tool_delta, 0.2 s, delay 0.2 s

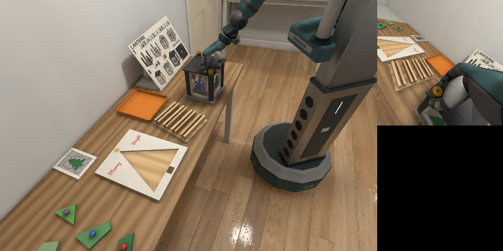R 56 561 847, -3 97 -24, -99 0 12, 24, tips 15 20 124, 15 74 125, 6 44 73. Base. Camera 1567, -7 74 67, 100 9 0

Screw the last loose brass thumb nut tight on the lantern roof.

R505500479499500499501t500500500i500500500m500500501 B500500500
